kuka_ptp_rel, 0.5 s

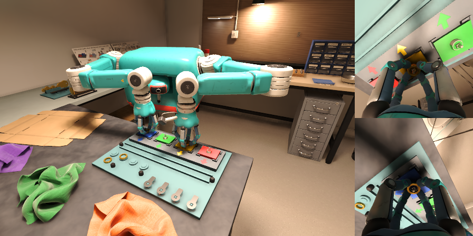R joints 95 11 -68 87 88 -94 4, 374 81 845, -1 1 -100, 0 100 1, 21, tips 0 -17 122, 17 0 123, 0 17 122, -18 0 123. L joints 75 71 -61 122 -87 90 -21, 404 259 846, 1 -1 -100, 3 -100 1, 21, tips 0 17 122, 17 0 123, 0 -18 123, -17 0 123. Torso joints 311. Base. Camera 919 432 1221, -83 -33 -46, -36 93 -3

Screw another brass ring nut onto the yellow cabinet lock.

R: PTP_REL {A1 -0.59, A2 -0.27, A3 1.33, A4 0.17, A5 -0.89, A6 -1.46, A7 57.32}
R: GRIP(6.4)
R: SET_middle({middle_x 0.0, middle_y 0.1, middle_z -0.9})
L: PTP_REL {A1 -0.16, A2 0.11, A3 0.83, A4 -0.06, A5 0.49, A6 0.31, A7 -59.11}
L: GRIP(6.7)
SET_torso({t1 -2.3})
